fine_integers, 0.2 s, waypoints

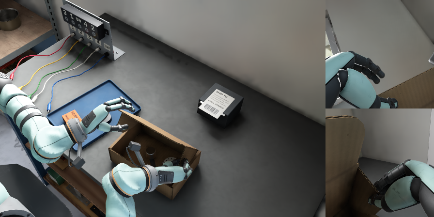R 460 -190 143, 78 24 -57, 35 -93 9, 0, tips 13 33 104, 19 45 105, 4 44 105. L 411 -41 260, 76 -44 -47, -54 -5 -84, 38, tips 13 -14 104, 17 -65 105, 3 -64 105. Base. Camera 63 -451 928, 49 41 -76, 65 -76 1
46008,-19015,14307,-26548,-5522,-14079,0,1295,3342,10436,1864,4474,10532,419,4431,10466,41112,-4074,26044,-15268,18775,-13560,3835,1279,-1385,10439,1734,-6524,10487,339,-6437,10512,0,0,0

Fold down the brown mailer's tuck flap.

46036,-18980,14068,-26577,-5613,-13956,0,1367,5037,9735,1653,3062,9893,419,4390,10458,42364,-4979,24807,-15419,18465,-13443,3004,1279,-1895,10439,1735,-6189,10486,339,-5945,10511,-14,16,1
